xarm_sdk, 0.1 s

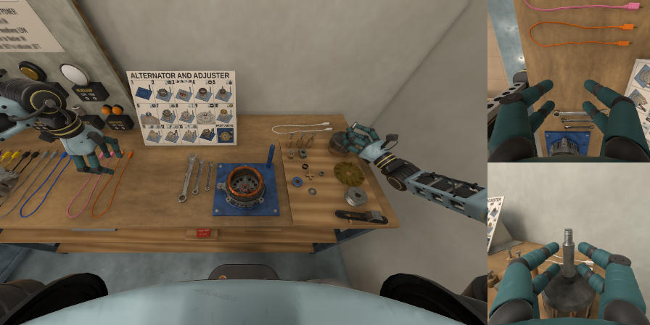R 597 -413 118, 90 43 1, 43 -90 0, 26, tips 19 -21 130, 19 21 131, -19 21 131, -19 -22 131. L 425 415 158, 0 0 -100, 100 1 0, 44, tips 19 30 131, 19 -30 131, -19 -30 131, -19 30 131. Base. Head 0 54. Camera 126 0 579, 58 0 -81, 0 -100 0
right.set_servo_cartesian([597.2, -413.2, 118.2, 27.8, -89.6, 177.5])
right.set_gripper_position(196)
right.move_thumb(18.9, -21.0, 130.4)
right.move_index(18.6, 21.0, 130.7)
right.move_middle(-18.6, 21.2, 130.8)
right.move_ring(-18.6, -21.6, 130.9)
left.set_servo_cartesian([425.2, 415.3, 158.2, 180.0, 0.0, 90.5])
left.set_gripper_position(332)
left.move_thumb(19.0, 29.7, 131.5)
left.move_index(18.6, -30.1, 131.0)
left.move_middle(-18.6, -29.9, 131.3)
left.move_ring(-18.6, 29.8, 130.8)
base.move(0.0, 0.0, 0.0)
head.move(0.1, 54.4)

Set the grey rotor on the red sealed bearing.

right.set_servo_cartesian([597.3, -413.5, 118.7, 9.9, -89.4, 195.1])
right.set_gripper_position(194)
right.move_thumb(18.9, -20.9, 130.4)
right.move_index(18.6, 21.6, 130.8)
right.move_middle(-18.6, 21.0, 130.8)
right.move_ring(-18.6, -21.5, 131.0)
left.set_servo_cartesian([425.2, 415.5, 158.2, 180.0, 0.1, 90.5])
left.move_index(18.6, -29.9, 130.9)
left.move_middle(-18.6, -30.2, 131.2)
left.move_ring(-18.6, 29.9, 130.8)
base.move(-0.1, -0.1, 0.0)
head.move(0.0, 54.4)
